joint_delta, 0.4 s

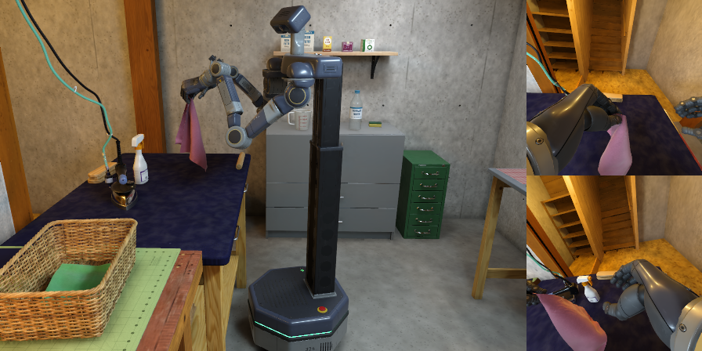R joints 87 58 -54 118 74 -69 57, 473 -304 1237, 43 65 -63, 88 -47 11, 40, tips 15 20 125, 21 75 126, 4 74 125, -13 74 122, -28 77 109. L joints -18 56 -22 100 14 -92 65, 504 -135 1255, 12 -67 -73, -99 -4 -13, 0, tips 15 -42 126, 21 -53 126, 4 -50 126, -13 -47 122, -28 -49 110. Torso joints 681. Base. Camera 516 1797 1511, -17 -93 -32, -98 18 0

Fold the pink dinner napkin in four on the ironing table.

Rt500500500i500500500m500500500r500499500l500500500 Lt502482493i499513496m501504498r500500500l500500500 B500500500
